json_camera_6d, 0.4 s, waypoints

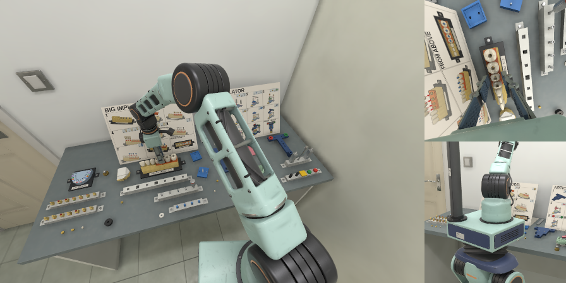R -251 73 812, 0 67 74, 30 71 -64, 35. Base. Camera 741, 0 -67 -74
{"arm": {"position": [-0.251, 0.073, 0.812], "rotation": [0.954, -0.224, 0.197, 0.299, 0.709, -0.639], "gripper": 0.035}, "base": [0.000, 0.000, 0.000]}

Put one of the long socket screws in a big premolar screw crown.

{"arm": {"position": [-0.245, 0.093, 0.768], "rotation": [0.957, -0.218, 0.192, 0.291, 0.711, -0.640], "gripper": 0.017}, "base": [0.000, 0.000, 0.000]}
